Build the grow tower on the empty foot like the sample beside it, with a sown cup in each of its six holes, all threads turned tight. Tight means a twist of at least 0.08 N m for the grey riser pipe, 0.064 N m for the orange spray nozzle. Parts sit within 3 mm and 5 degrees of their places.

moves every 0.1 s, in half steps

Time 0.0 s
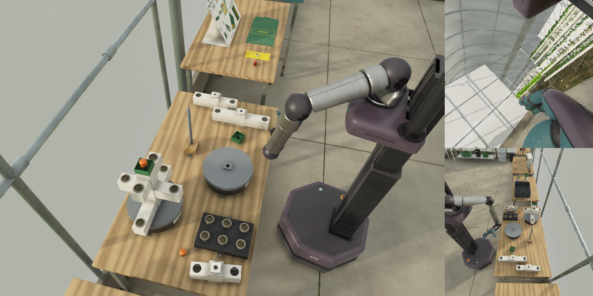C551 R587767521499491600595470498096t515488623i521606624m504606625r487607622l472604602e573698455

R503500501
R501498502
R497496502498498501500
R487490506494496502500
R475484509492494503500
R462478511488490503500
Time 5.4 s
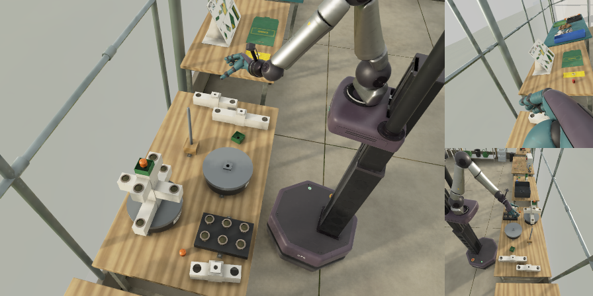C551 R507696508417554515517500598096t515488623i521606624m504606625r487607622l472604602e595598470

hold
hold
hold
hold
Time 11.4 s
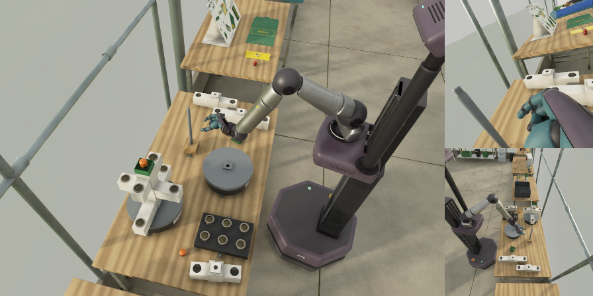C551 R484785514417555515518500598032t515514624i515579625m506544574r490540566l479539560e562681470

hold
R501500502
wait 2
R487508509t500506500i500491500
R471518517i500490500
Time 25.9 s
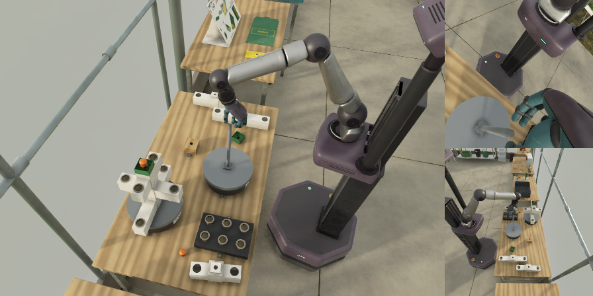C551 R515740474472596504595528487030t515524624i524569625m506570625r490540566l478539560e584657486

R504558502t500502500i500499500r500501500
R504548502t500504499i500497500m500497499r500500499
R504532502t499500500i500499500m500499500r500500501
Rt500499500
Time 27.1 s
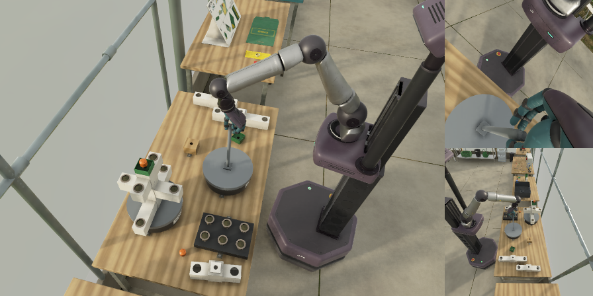C551 R514749474472596504595528487018t515527624i524561625m506560625r490540567l479539560e582659486

Ri500495500m500495500
Ri500495500m500495500
Ri500495500m500495500
Ri500495500m500495500
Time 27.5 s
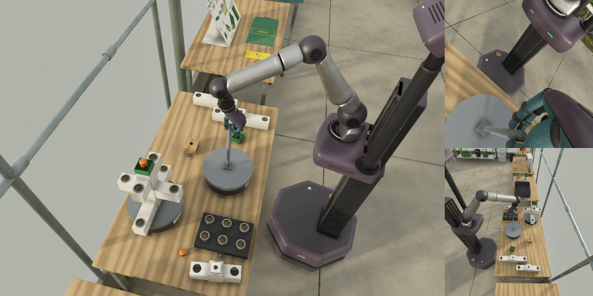C551 R515749474472596504595528487013t515526624i524555626m506555626r490540567l479539560e582659486

Rt500502500i500496500m500497500
Rt500507499i499498499m500498498r500500499l500500499
Rt501512497i498497498m500496497r500500497l500500497
R503500501500504500500t501514496i498496497m499495496
R502498499500526500500t501512497m499494497r500500497l501500497
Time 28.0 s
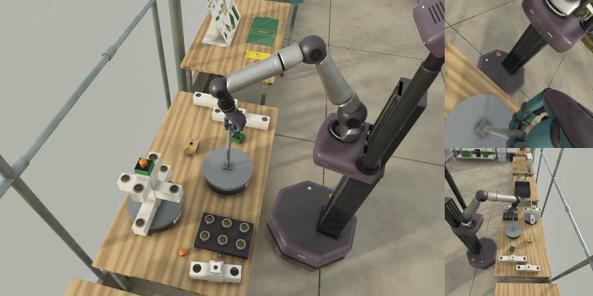C551 R515749474473596504595528487011t515529624i523554625m506555625r490540564l479539558e582659486

R502498496500556500500i499495498m499493497r500500497
R500498493500594500500r500500497l501501498
R497498492501624502500r500500497l500500498e512490497
R496498493499644503500e521482496
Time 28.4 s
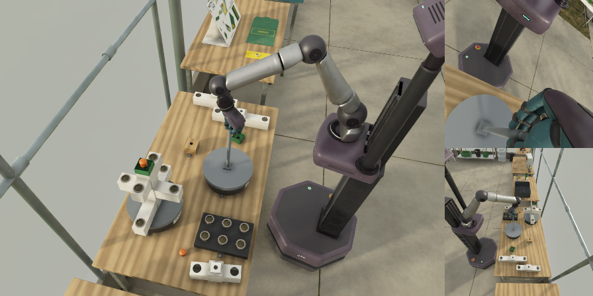C551 R514749474476596515583528451010t515529624i523554625m506554625r490540561l479540555e582659487

R494498494499654503500t500512497r500500497l500500498e531476492
R493498497498658501500t501514497i499494498l500501498e535472488
R492498498498660501500t501515496i499493498m500492496r500501498l500501498
R491498501498660501500t501516495r500501498
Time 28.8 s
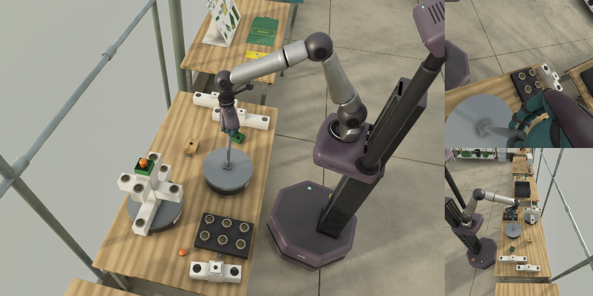C551 R513749473494596528521528406010t515529624i524553625m506554625r490540558l479541552e587655485

R492498503498662501500i498493497l500501499
R493500507498662501500m500491495r499501499l500501499
R494500509500660500500
R498500511501660502500
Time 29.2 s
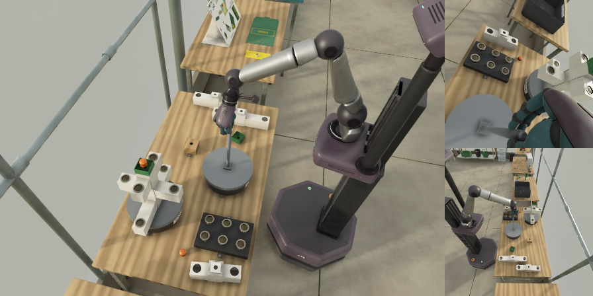C551 R512749473517596522443528423010t514530624i524553625m507555625r490541556l478542551e594650480

R501500512501660502500m499491496r500502499
R503498512501658502500e533486413
R504498514501654502500e524496402
R506500513500652500500t503515496m499489495
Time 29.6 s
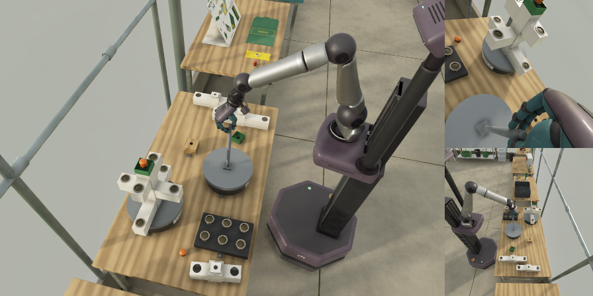C551 R512749474528596502404528491010t514530624i524554625m506556625r490543556l478542551e600647468

R508500512500652500500
R511500512502654499500
R514498510503656501500
R514498507504658499500e478550385
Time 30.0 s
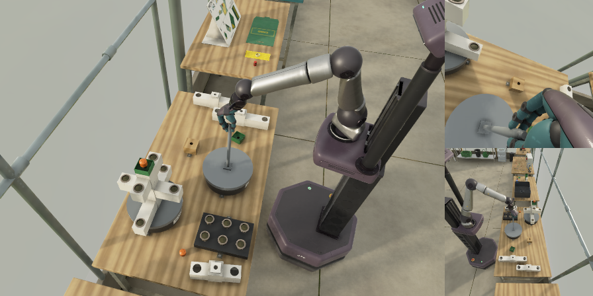C551 R512750475521596480428528563009t515530624i524554625m505555625r490543556l478542551e600650453

R516498506503660501500e469560393
R517498503502660499500
R516498502502660499500
R516498499502660499500t500510497i498493497m501494497
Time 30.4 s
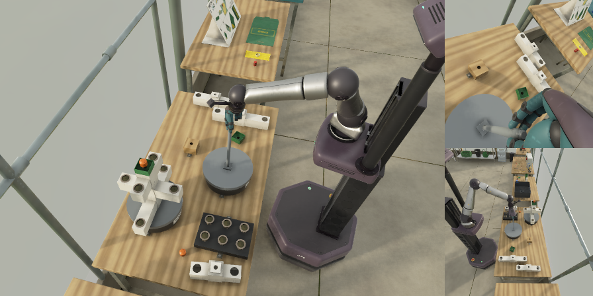C551 R513750475499596472500528596009t515530624i524554625m505553625r490543556l478542551e595659438

R514498496500660500500i499494498m501495498
R513498494500660500500
R512498492500658500500t500512497i498493498m500494497
R509498492499640498500t500514496i498492497
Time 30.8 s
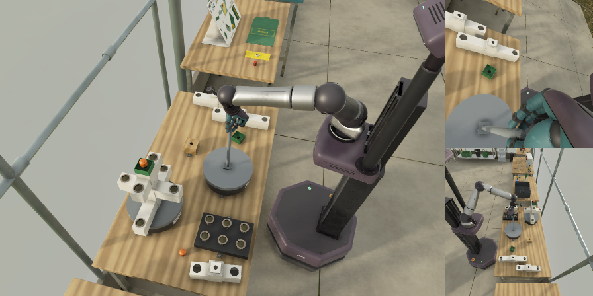C551 R514750475478596482572528563009t515530624i524554625m506554625r490543556l478542551e587669433

R507498493499616498500t501516495m500493496
R505498497498578501500
R504498499498544501500
Rm499492496
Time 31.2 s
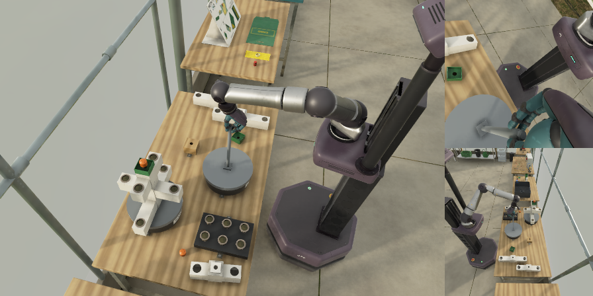C551 R515750474473596495594527520009t515530624i525554625m507554625r490543556l478542551e582673434

hold
hold
hold
R503498501500496500500t502513496i498494497m500494497
R504498502500488500500t501506499i499498499m500497499e502504492
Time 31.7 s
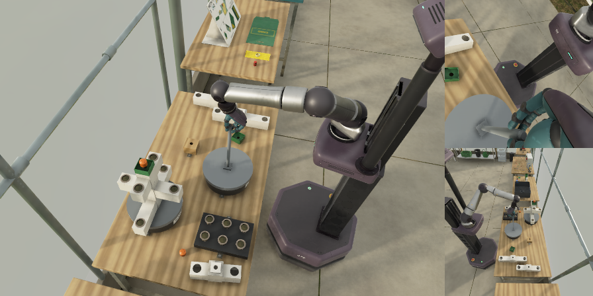C551 R515750474473596495595528517009t514530624i524553625m506554625r490543556l478542551e581673434

R502498503500468500500t500499500i500501500m500501500
R502498506501440502500t500497500i500503500m500503500
R500498507501406502500t500496500i500504500m500505500
R498498508500376500500t500494500i501512500m500513500r500498504l500499503
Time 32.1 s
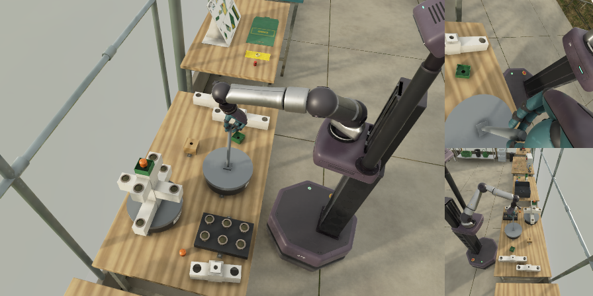C551 R514750475475596489587528540015t514526624i524557625m506556625r490543556l478542551e583671433

R496498508500356500500t500497500i500510500m500510500r500499504
R494498509500346500500t500502500r500498507l501498506
R493498504502342499500i499502500
R492498503503340501500t501503500r500500503l500500503
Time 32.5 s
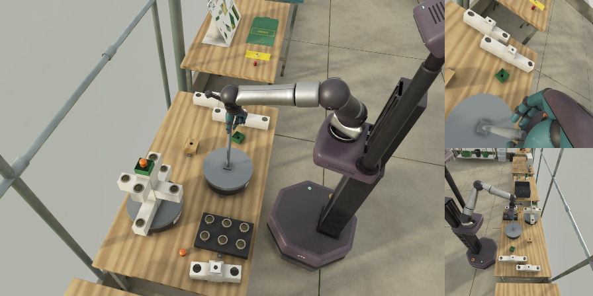C551 R514750475490596473534528590026t514526624i524566625m506566625r490541563l479539557e591663435

R491498501503340501500r500500502l500500502
R492498498501340502500r500500502e546440568
R492498496501342502500
R493498493501342502500r500500501l501500501
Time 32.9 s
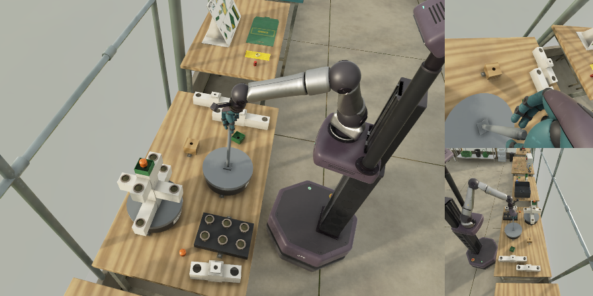C551 R513750475513596475455528585025t515527624i524566625m506566625r490541565l478539559e598654445

R496498493501344502500
R497496492501346502500
R499496491499348503500
R499494491499348503500
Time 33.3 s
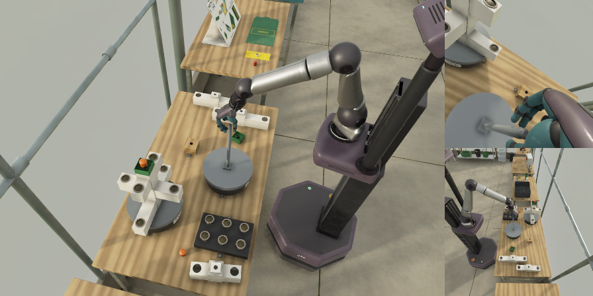C551 R513750474528596493407529524025t515527624i524566625m506566625r490541566l479539559e600648461

R502496492499346503500
R503496491499344503500e475508584
R508498490498342501500
R509496492497342499500
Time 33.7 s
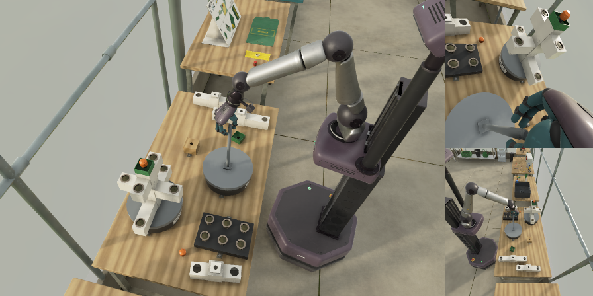C551 R513750474524596516419529449025t515527624i524566625m506566625r490541566l479539559e597648475

R510496493497340499500
R512498497497340499500
R513498498497340499500
R514498500497340499500
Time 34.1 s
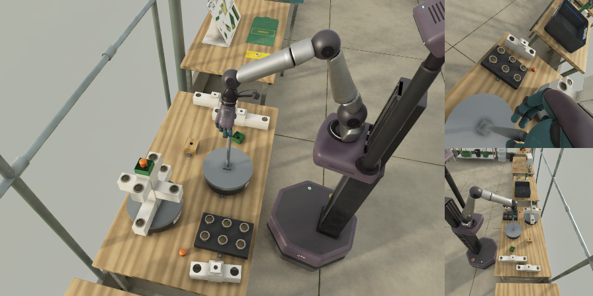C551 R513750473504596528485529405025t515527624i524566625m506566625r490541566l479539559e590653484

R515498504497342499500e453534519
R513498506499342498500
R513500508499342498500
R510500508499342498500
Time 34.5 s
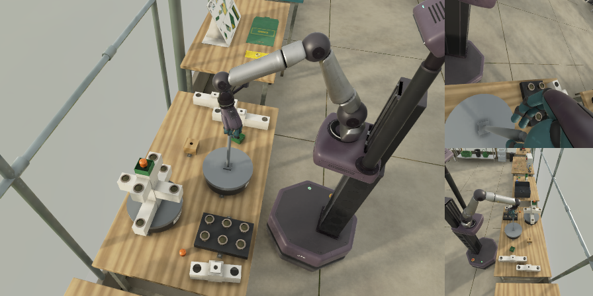C551 R514750473482596522561528426025t515527624i524566625m506566625r490541566l479539559e584657486

R508498509499360498500
R506498508500386500500
R504498507500424500500
R505498504502458499500
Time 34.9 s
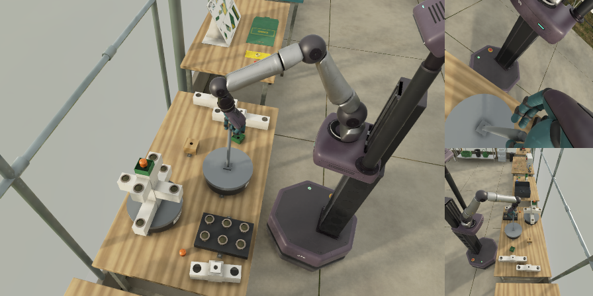C551 R515750474473596506594528479025t515527624i524566625m506566625r490541566l479539559e582659487

hold
hold
R503498501500498500500
hold
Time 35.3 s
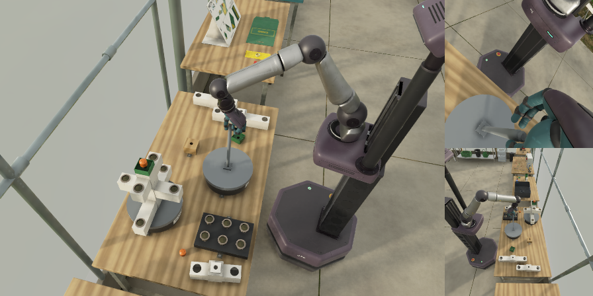C551 R515750474473596504595528487025t515527624i524566625m506566625r490541566l479539559e582659487

Rt499501500
Rt499504500i500498500m500497500
Rt500505500i500496500m500496500
Rt500501500m500496500
Rt500499499i500496500m500495500
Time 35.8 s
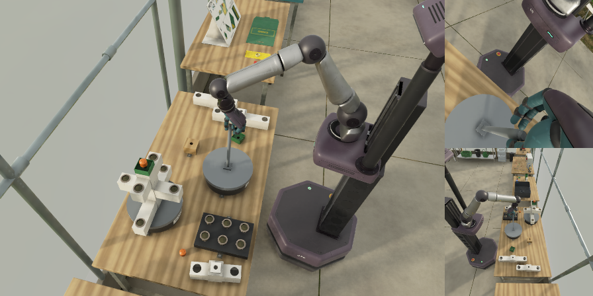C551 R514750474473596504595528487020t515528625i524563625m506563625r490541566l479539559e582659487

Ri500496500m500496500
Ri500496500m500495500
Ri500496500m500495500
Rt500499500i500496500m500495500
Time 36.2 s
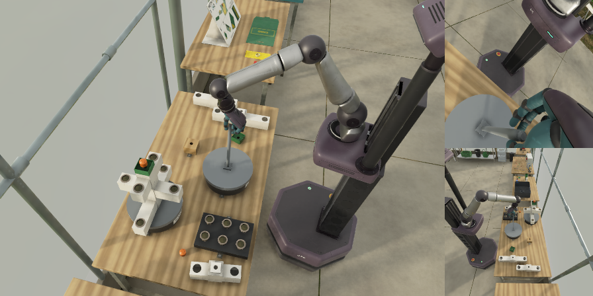C551 R515750474473596504595528487016t515527624i524558625m506557625r490541566l479539559e582659487

Ri500496500m500495500
Ri500496500m500495500
Ri500495500
Rt500502500i499498500m500499499
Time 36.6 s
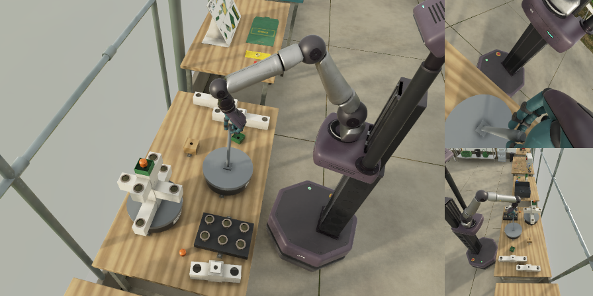C551 R515750474473596504595528487013t515526624i524554626m506552626r490541566l479539559e582659487

Rt501507499i499499499m500498498l500500499
R501500502t501511498i498497498m500496497r500500497l500500497
R501500502500502500500t501512498i499495498m500494497
R503500501500520500500i499495498r500500497l501500497
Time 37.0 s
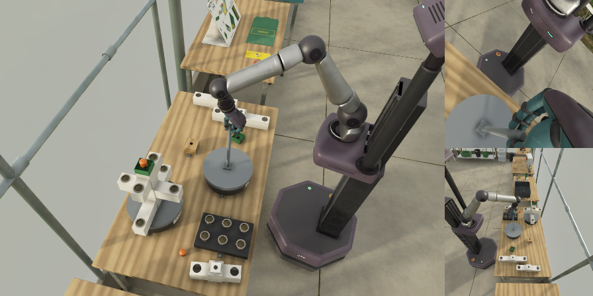C551 R515750474473596504595528486010t515528624i524554625m506553625r490541563l479539557e582659487

R502500499500548500500m499493497r500500497l501501498
R499500496500586500500t500511497l501501498
R498500494500620500500t501513496i498495498m499492496r500500497l500500498e511492498
R496500493500642500500t502515496i498494498m500492496l500500498
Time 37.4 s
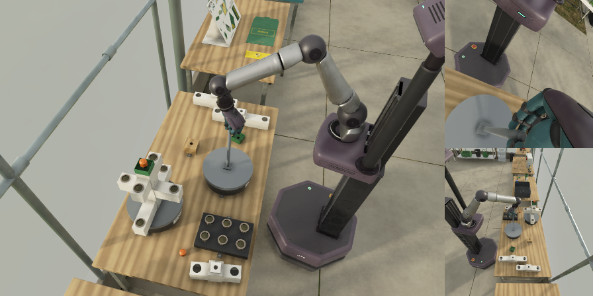C551 R514750473477596516580528447010t515528624i523554625m506552625r490541560l479540554e582659487

R494500494500654500500i498493497r500501497l500500498
R493500497500658500500i499493497l500501498
R493498500498660501500
R492498503498662501500r499501498l500501499
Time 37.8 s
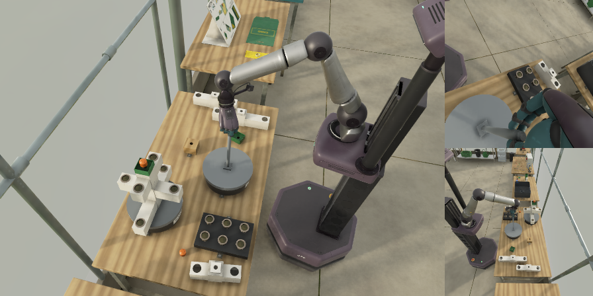C551 R513750473496596527515528405010t515528624i524553625m506553625r490542557l479541552e586656486

R494500506500662500500
R496500508500662500500e549466455
R497500509500662500500e549468443
R499500510500662500500e545472434
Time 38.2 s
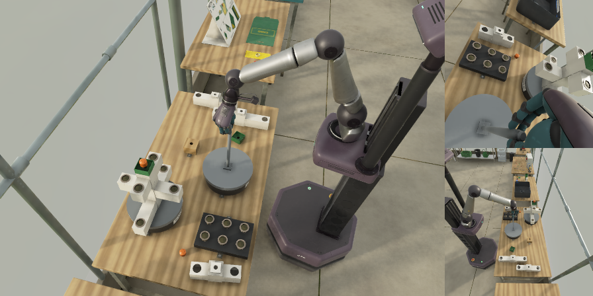C551 R512750473518596521438528426010t515529624i524554625m506553626r490542556l478541551e594650481

R502500511500660500500e540478427
R505500511500658500500e534484417
R507500510500656500500
R509500511500654500500
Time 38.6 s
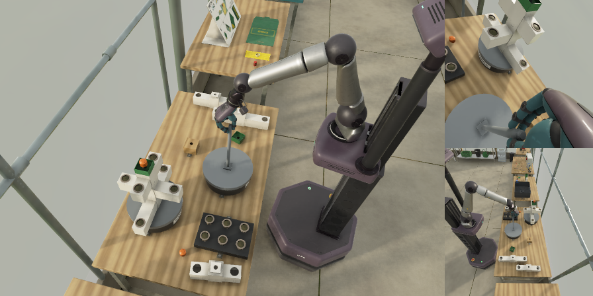C551 R512750475528596500404528496010t515530624i524554625m506554626r490542556l478541551e599647469

R511500509500654500500
R513500508500654500500
R513500508501656502500e490538381
R513500506503658501500t500513496m499489495r500501500e480548384
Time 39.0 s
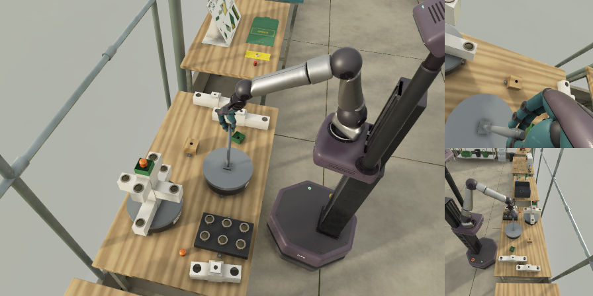C551 R513750476519596479432528567009t516530624i524555625m507553626r490542556l478541551e600650454

R514500503502660499500e470558390
R516500502502662499500e461564406
R516500499502662499500e454570420
R516498494502660499500e447570439
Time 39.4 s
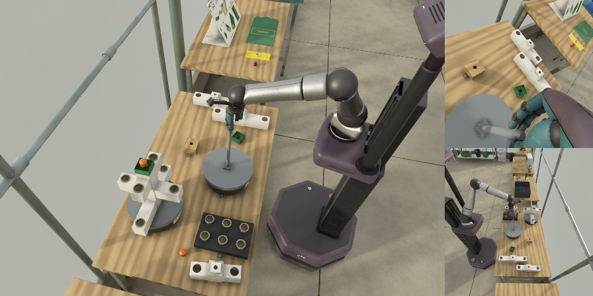C551 R514750476497596472506528596009t515529624i524554625m507552626r490543556l478541551e596658439

R514498493500660500500e442570457
R513498491500660500500t500515495i498494498m499491495
R511498491500660500500
R509498492499646498500
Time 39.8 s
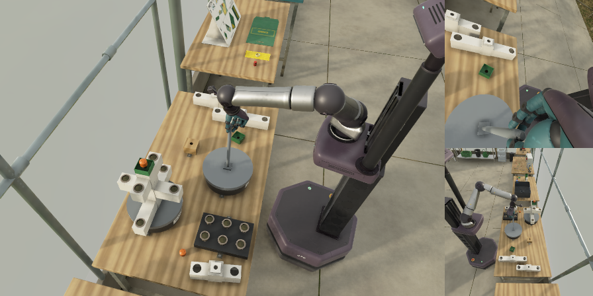C551 R515750475477596484576528559010t515529624i524554625m506553626r490543556l478541551e587668433

R507498493497622499500
R506498494497586499500
R505498497498550501500
R504498499500524500500
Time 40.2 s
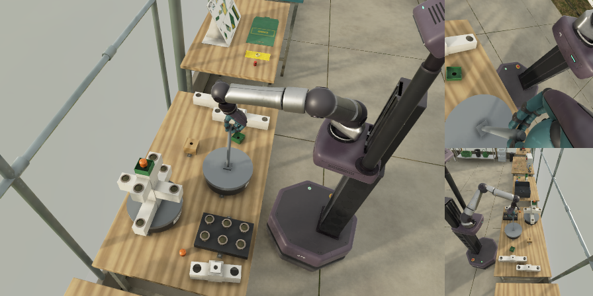C551 R515750474473596495594528520010t515529624i524554625m506553626r490543556l478541551e582673434

R503498501
hold
hold
Rt501514496i499495498
R504498502498496501500t501507498i500497499m500496498
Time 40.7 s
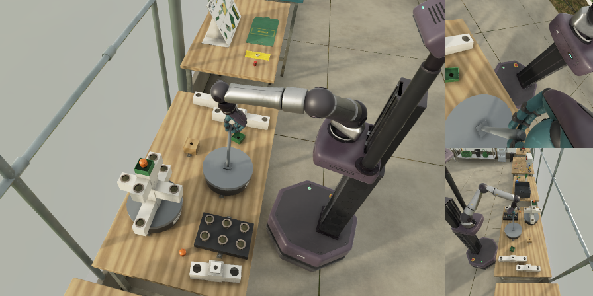C551 R515750474473596496595527517010t514529624i524554625m506553626r490543556l478541551e581673434

R502498503498488501500t500499500i500501500m500501500
R502498503498468501500t500498500i500503500m500503500
R502498506501442502500t500496500i500504500m500505500
R500498507501406502500t500494500i501511500m500514500r500499502l500499502e530478487
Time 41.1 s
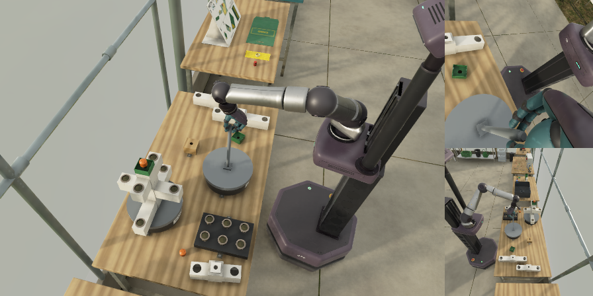C551 R515750475474596490590528534017t514525624i524557625m506557625r490543556l478541551e582672434

R498498508501376502500t500496500i500510500r500497504l501497503
R496498508500354500500t501502500m500507500r500498506l500498505
R493498507500346500500t501505500r500499503
R493498504502342499500r500500502l500500502
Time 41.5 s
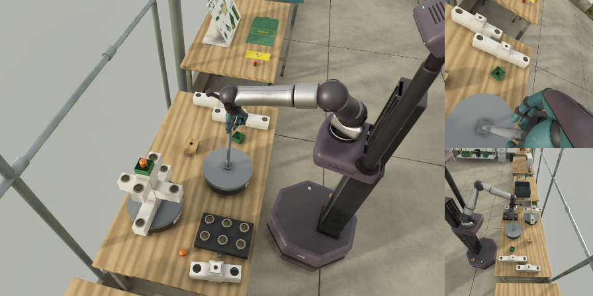C551 R514750475487596474543529586026t515526624i524566625m506567625r490540562l478539556e589666434

R492498503503342501500r500500502l501500502
R493498500503340501500
R492498498501340502500r500500502l501500502
R492498496501340502500r500500502
